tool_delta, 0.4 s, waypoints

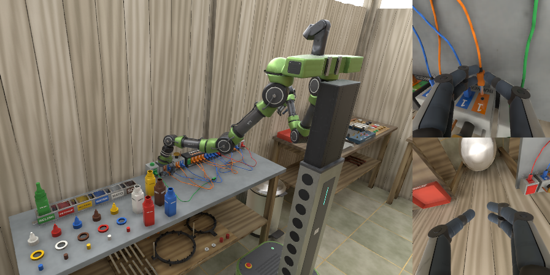R 629 571 1994, -18 90 40, -88 3 -47, 22, tips 0 -20 145, 12 19 147, -12 19 147. L -190 854 1466, 20 95 23, -82 29 -49, 7, tips 0 12 144, 12 -11 146, -12 -12 146. Base. Camera 902, 2 38 93, 100 -5 0

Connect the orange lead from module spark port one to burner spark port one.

R500500500500500500501t500500500i500500500m500500500 L480502500500501500493t500485493i500514494m500513495 B500500500
